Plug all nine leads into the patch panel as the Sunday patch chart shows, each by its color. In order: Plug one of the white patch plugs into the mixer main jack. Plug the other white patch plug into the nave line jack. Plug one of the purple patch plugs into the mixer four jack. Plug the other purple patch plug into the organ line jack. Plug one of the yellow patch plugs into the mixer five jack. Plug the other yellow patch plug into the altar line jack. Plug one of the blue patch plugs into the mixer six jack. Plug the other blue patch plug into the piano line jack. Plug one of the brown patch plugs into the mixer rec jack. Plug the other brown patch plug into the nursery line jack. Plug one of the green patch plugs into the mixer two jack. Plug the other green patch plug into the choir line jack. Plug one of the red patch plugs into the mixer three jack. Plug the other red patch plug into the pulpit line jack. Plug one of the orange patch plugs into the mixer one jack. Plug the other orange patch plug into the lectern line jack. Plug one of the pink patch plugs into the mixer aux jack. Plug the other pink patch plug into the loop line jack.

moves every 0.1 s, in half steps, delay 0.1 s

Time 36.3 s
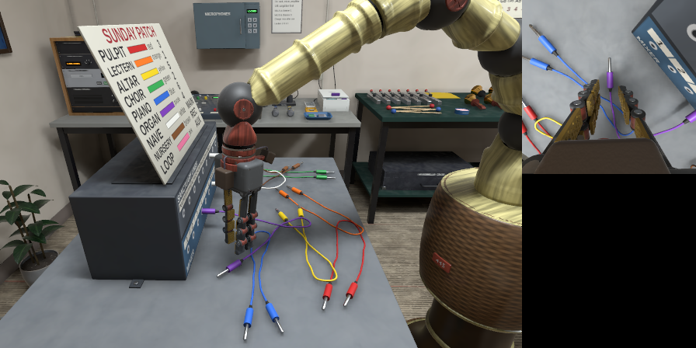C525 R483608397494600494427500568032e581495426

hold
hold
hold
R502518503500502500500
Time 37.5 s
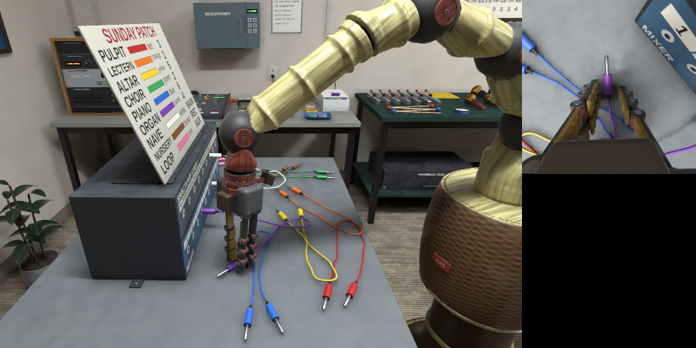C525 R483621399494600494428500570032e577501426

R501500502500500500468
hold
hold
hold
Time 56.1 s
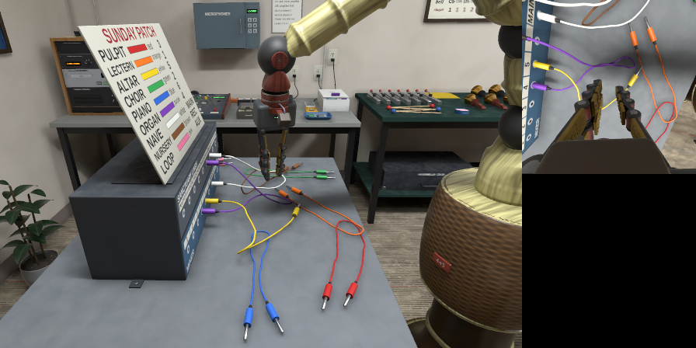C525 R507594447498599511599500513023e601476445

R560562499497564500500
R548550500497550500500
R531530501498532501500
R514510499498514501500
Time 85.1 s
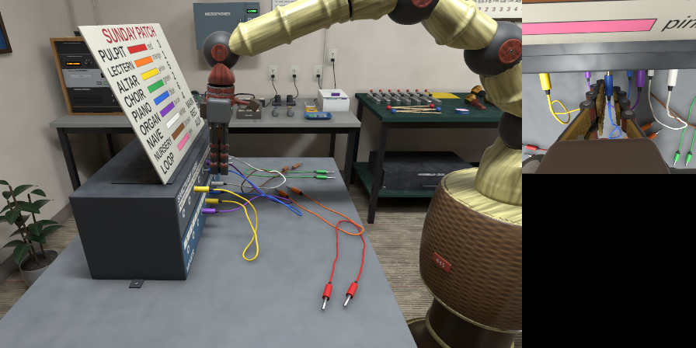C525 R469588448493600501502499600012e577495448

R462496500
R466496502
R472496499
R477496500
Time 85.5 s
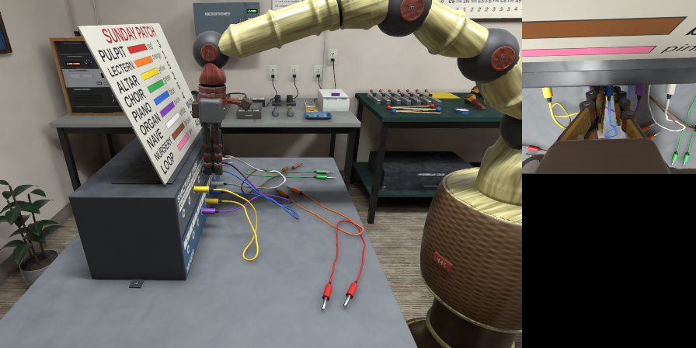C525 R467588448495600502502498600012e572500448

R487496500
R493496501
R497496500
hold
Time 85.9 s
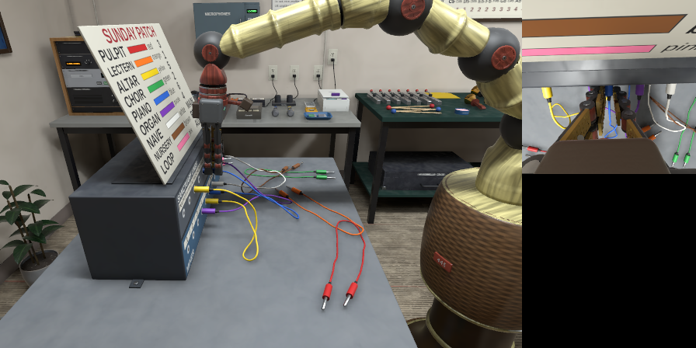C525 R467588448493600502502499600012e574498448

hold
R497494500499500506510
R497494500499500506506
hold
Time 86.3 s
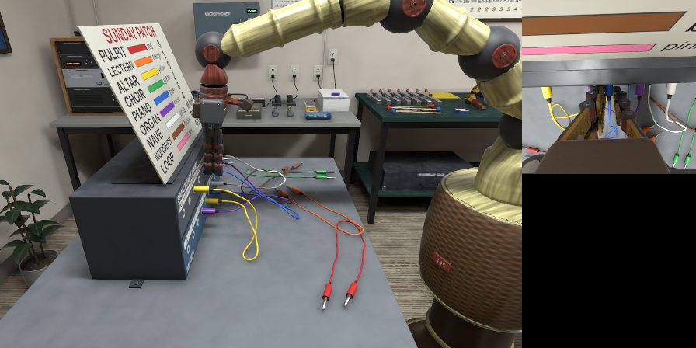C525 R467588448493600501502499600012e574497448

hold
hold
hold
R506490501
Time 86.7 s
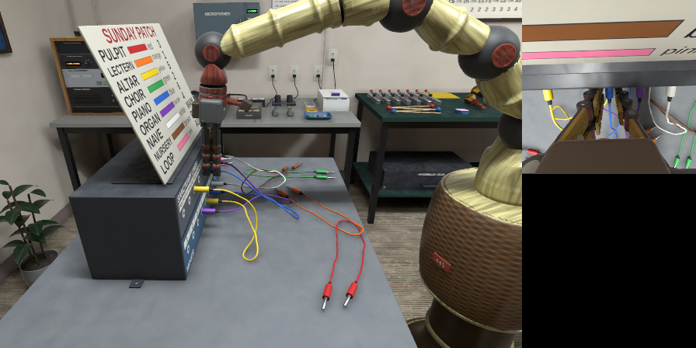C525 R466589448492600501502499600018e575496448

R510468500
R520450502500504500514
R540448522500522500500
R563460547501540502500
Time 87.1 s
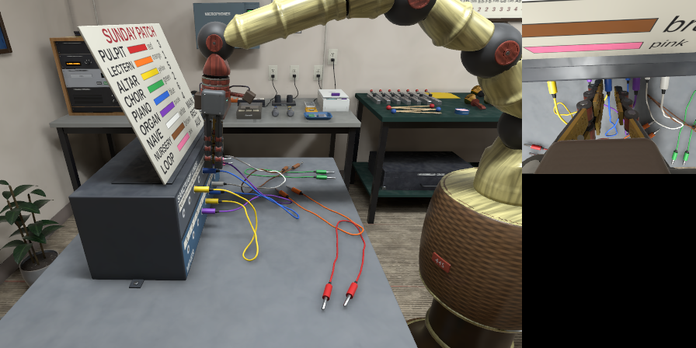C525 R469581450491600502509499600018e580491449

R576474565501554502500
R580482572501560502500
R578490574501564502500
R576496575501564502500
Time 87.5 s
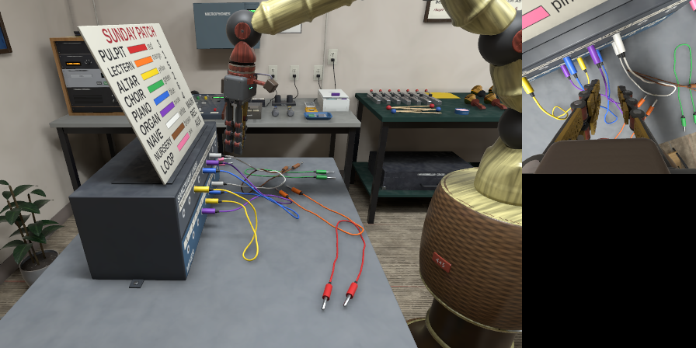C525 R485577465490599506549500587032e593479453

R573502577503566500500
R570510580503566500500
R565520579503568500500
R560530580503568500500
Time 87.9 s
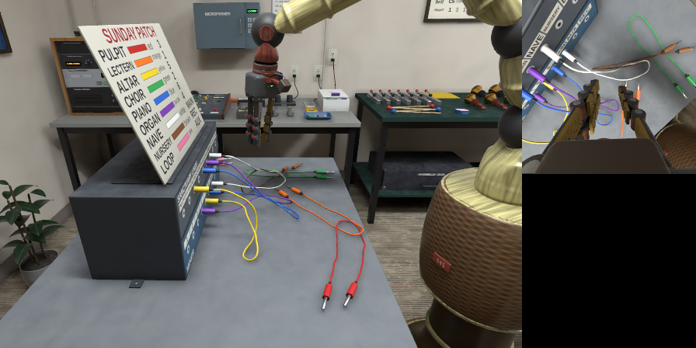C525 R500580482493599511584500554032e602474458

R553540580504568499500
R549548581504568499500
R542556579504566499500
R536562576504564499500
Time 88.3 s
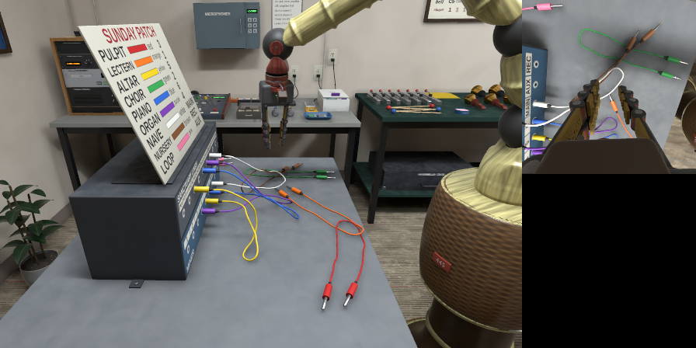C525 R509590500499599515600500507032e601477465

R532566574504562499500
R530562573504558499500
R527554560503550500500
R519538544503538500500
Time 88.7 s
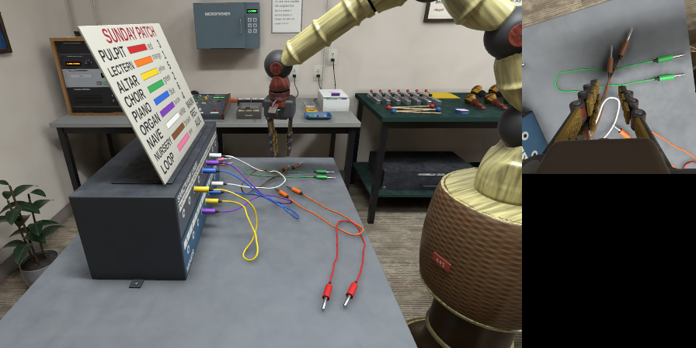C525 R515604515506599515594499465032e596483473

R512518521503520500500
hold
R502496499
hold
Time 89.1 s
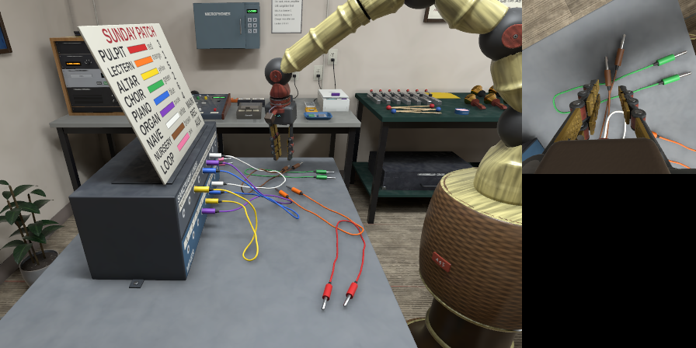C525 R516607518508598516590500457032e595485474

hold
hold
R503494500
hold
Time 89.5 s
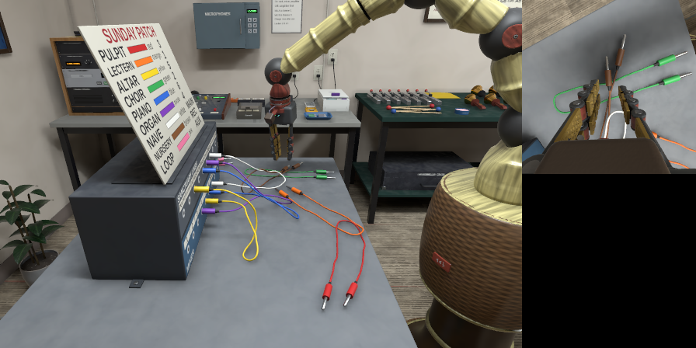C525 R516607519508598516590500457032e595485475

R504494499
hold
hold
hold
R505516503494498505500
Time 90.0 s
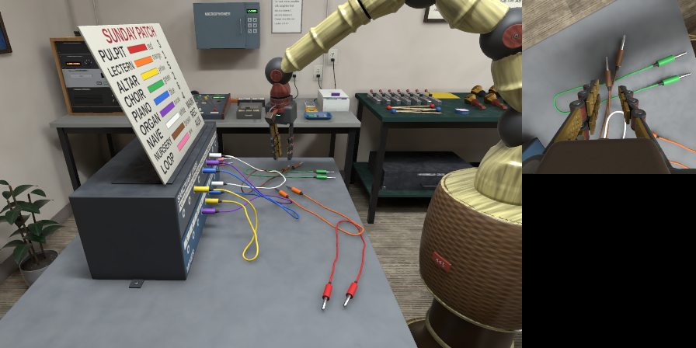C525 R516607519508598516590500457032e595485475

R506536508488494507500
R510550510485494507500
R506548508487494505500
R505540503
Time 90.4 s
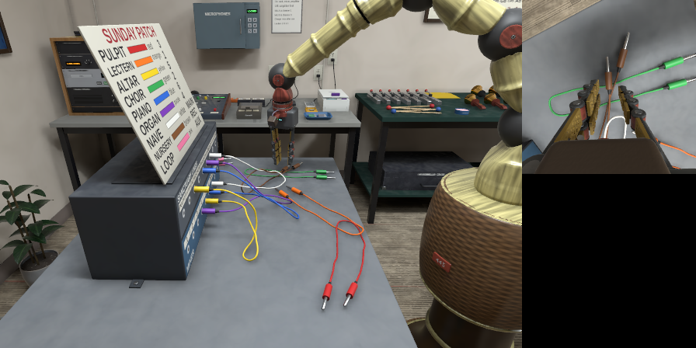C525 R517615520504600508592500461032e594488480

R503530498
R503514498
hold
hold
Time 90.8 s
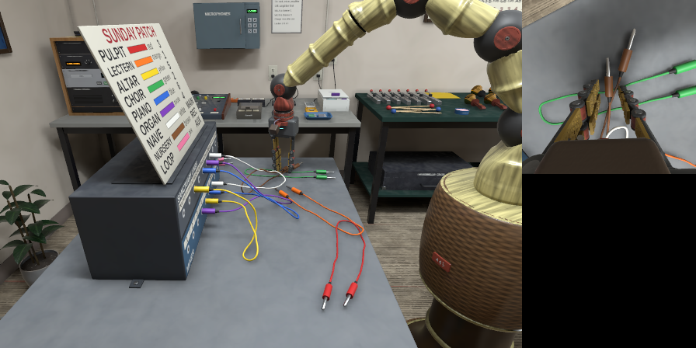C525 R517621521502600506592500462032e593490481

R504500499500500500490
R503500498500500500490
R504500499500500500490
hold
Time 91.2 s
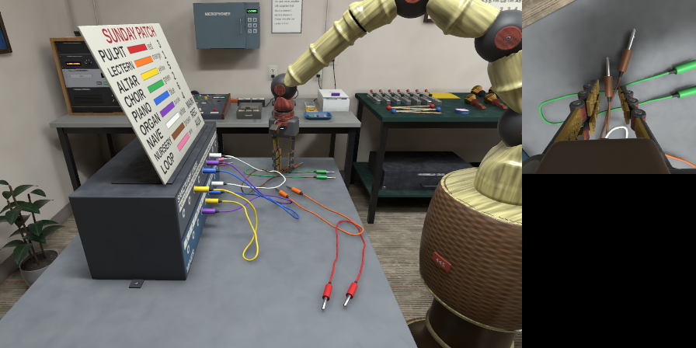C525 R517621521502600506592500462032e593490481

hold
R504500499500500500490
R502500499500500500490
R502500499500500500490
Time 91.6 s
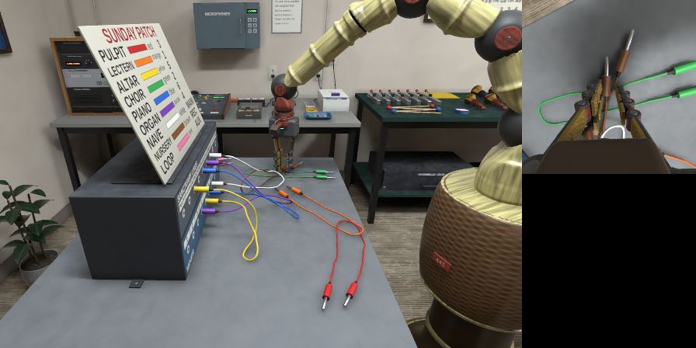C525 R517621521502600506592500462022e593490481

R502500499500500500490e491498505
R502498499500500500491e492500503
R502498499500500500492e494502502
R502498499501500502493e496504501
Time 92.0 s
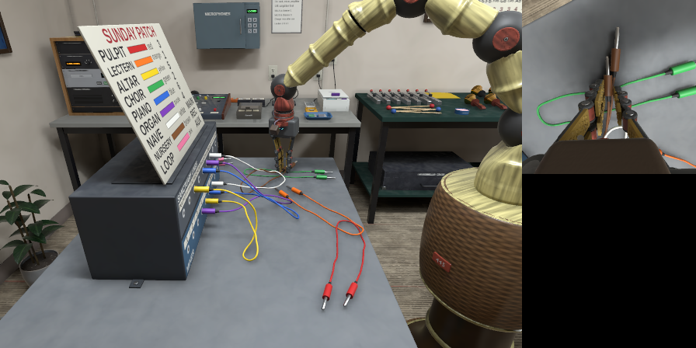C525 R517621521503600505592499462014e592490481

R503498500501500502493e496504501
Re494506502
hold
hold
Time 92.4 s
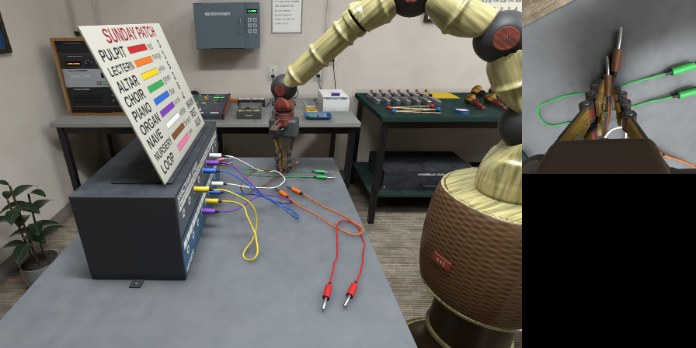C525 R517621521502600506593500462014e592490481

hold
hold
hold
hold
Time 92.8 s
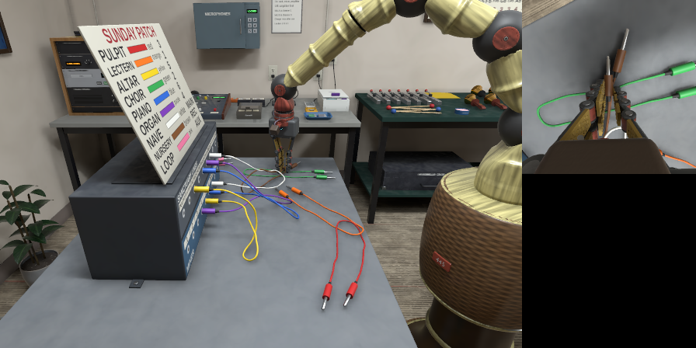C525 R517621521502600506592500462012e592490481

hold
hold
hold
R502472499
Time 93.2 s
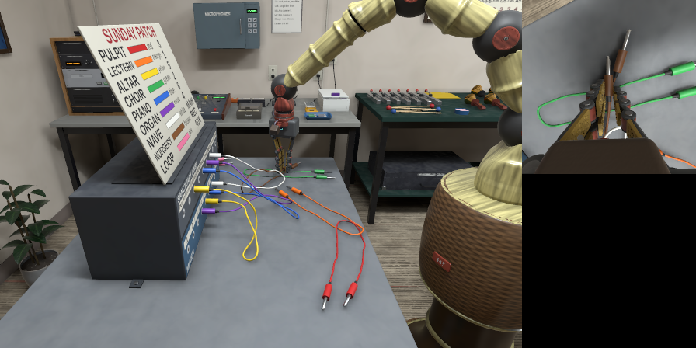C525 R517621521502600506592500462012e592490481

R502446499
R502432499
R505440496
R503462498
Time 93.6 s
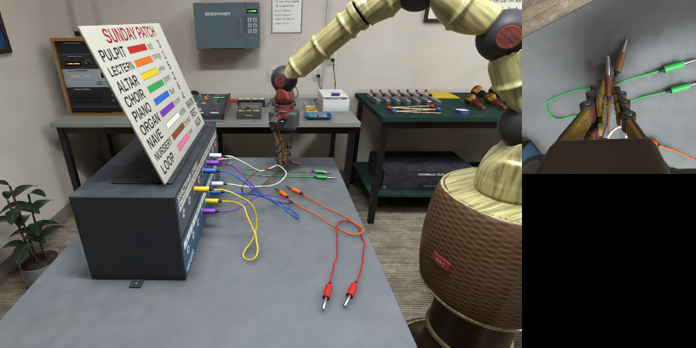C525 R517611521502600506592501462012e596485479

hold
hold
hold
hold
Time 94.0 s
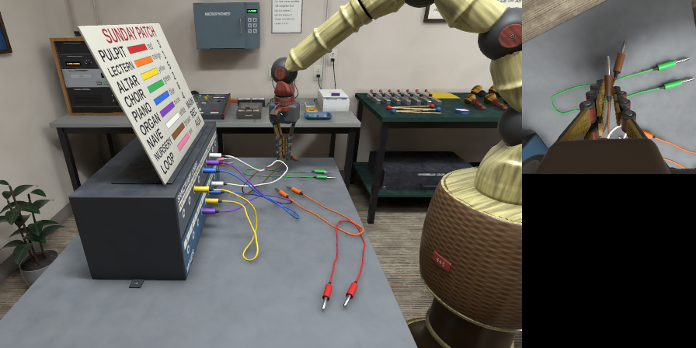C525 R517609521502600506592500462012e597484479

hold
R503494498
R503494498
hold
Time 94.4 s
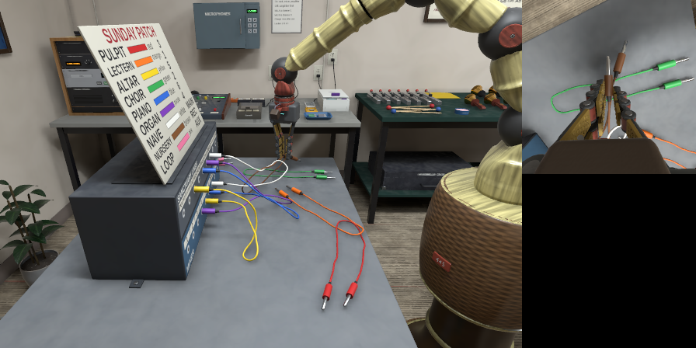C525 R517609520502600506592500462012e597484479

hold
hold
hold
hold
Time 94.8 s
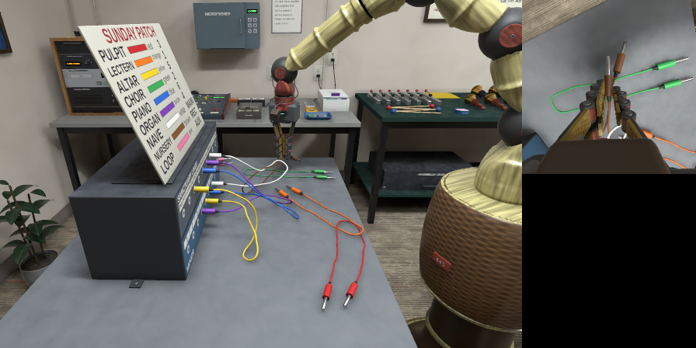C525 R517608520502600506592500462012e597484479

R507510509502496499500
R513526520506494498500
R517536528509492495500
R512534529510488497500
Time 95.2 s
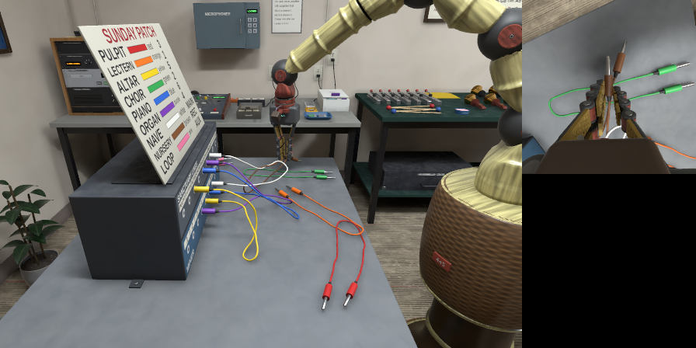C525 R518612523503600508593500464012e595486480

R499528524510480497500
R480520520510470500500
R468512515507466499500
R466508512506464501500
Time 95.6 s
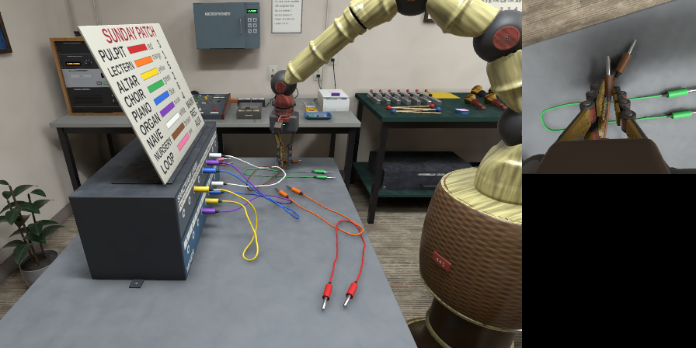C525 R516619529503599515598500481012e591491481

R468504508504468502500
R474502503501474502500
R486500498500484500500
hold
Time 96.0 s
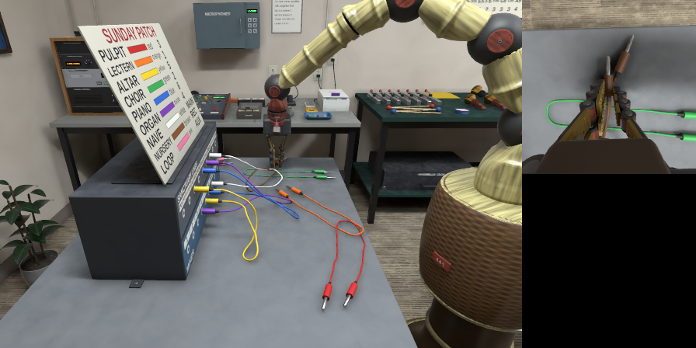C525 R510620530500598518600500502012e589493482

hold
hold
hold
hold
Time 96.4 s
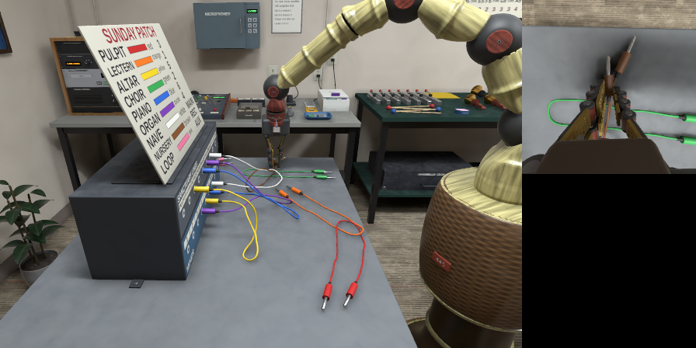C525 R509621530500598518600500503012e589493482

R502498499
hold
hold
R503498498500500500510
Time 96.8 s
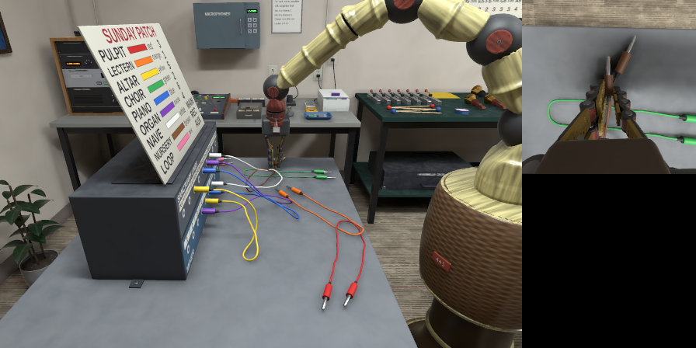C525 R509621530500598517600500503012e589493482

R503498498500500500508
hold
hold
hold
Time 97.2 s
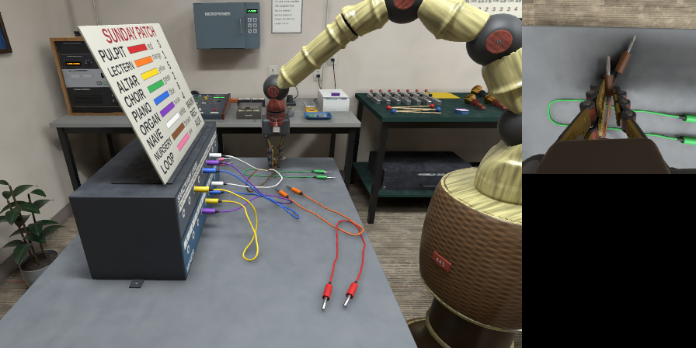C525 R509621530500598517600500503012e589493482

hold
R502496499
R503478500500502500500
R504460502501506502512
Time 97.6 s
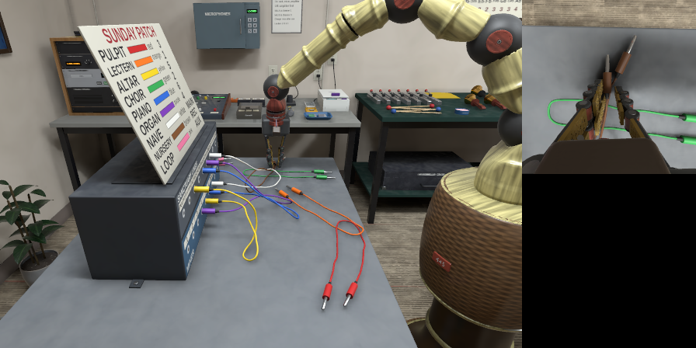C525 R509620530500599517600500503020e589493482

R509450511501524502500
R513454520500542500500
R514460527500552500500
R515468529500554500500
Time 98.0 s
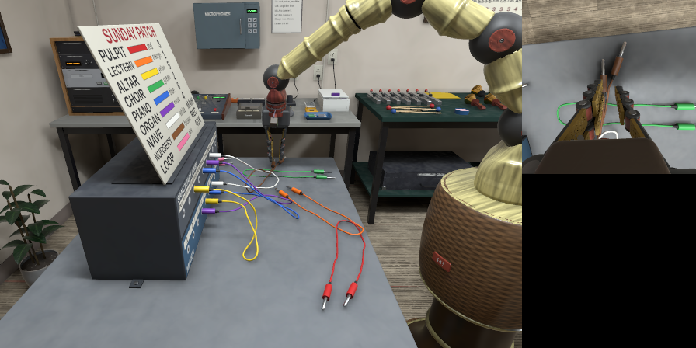C525 R511611533503598517598500482021e591490482

R513474523500546500500
R511480514500532497500
R508486507502518499500
R504494502500506500500
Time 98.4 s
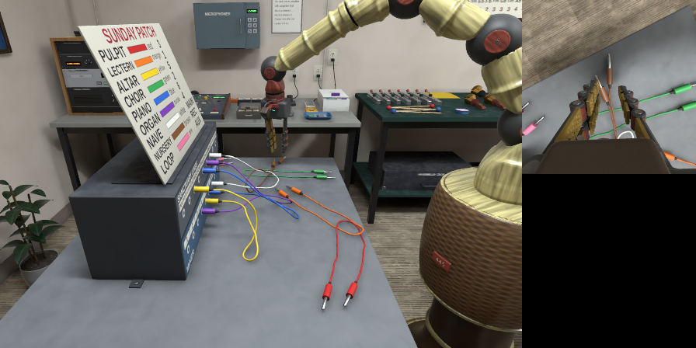C525 R513607538508598516589500454032e591491484

hold
hold
R510502513495498504500
R518508529489496506500
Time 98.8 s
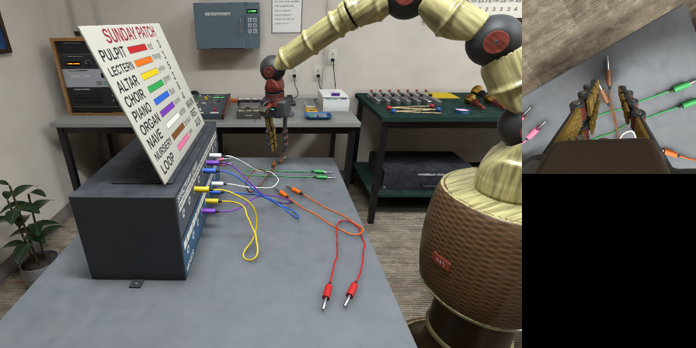C525 R513607538508599515588500453032e591491485

R526512543486496508500
R526512546485496510500
R522512538485496510500
R518508529488498507500
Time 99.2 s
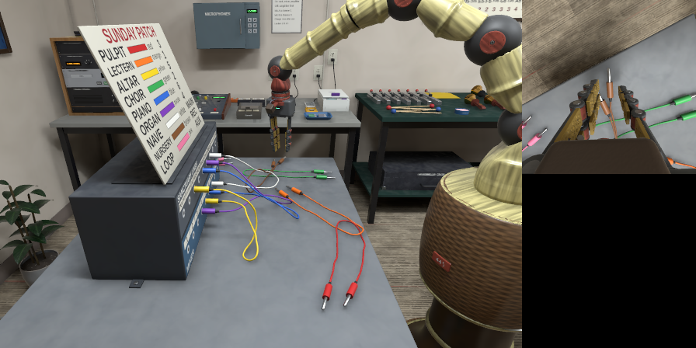C525 R518610547502600505590500456032e594493494

R510504515
R504498505
hold
R503494498500500500482
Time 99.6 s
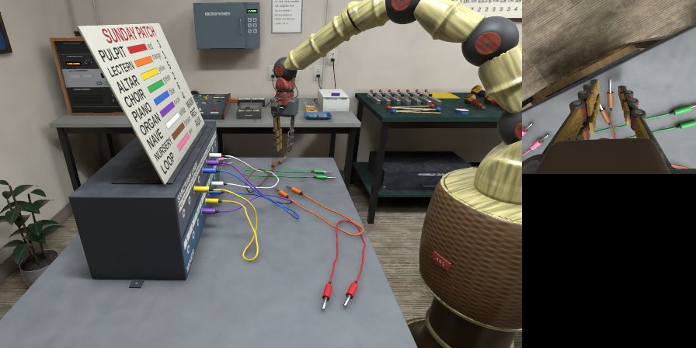C525 R519612550500600501590500456032e595493496

hold
hold
hold
hold
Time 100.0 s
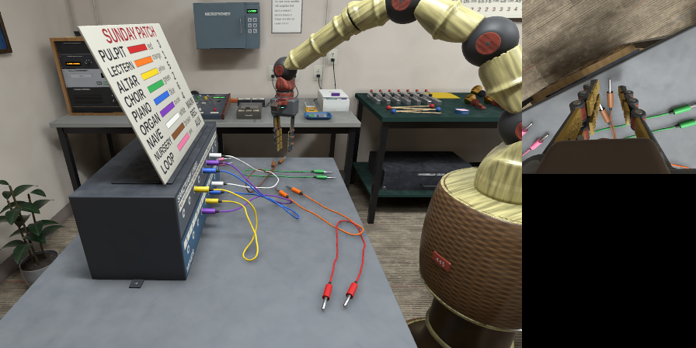C525 R519612550500600500590500456031e595494496

hold
hold
hold
R502500499
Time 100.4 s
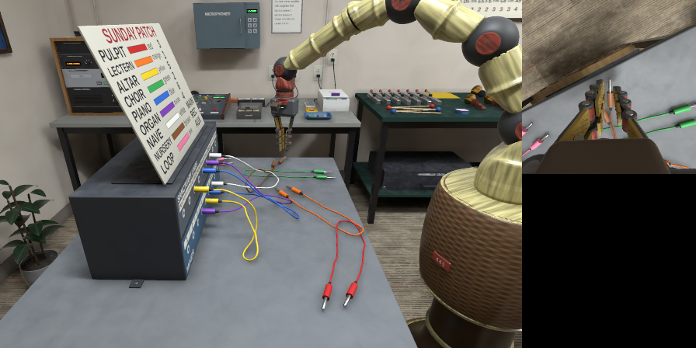C525 R519612550500600500590500456014e595493496

R502520499
R503540498
R504544499
R503532500501500502526
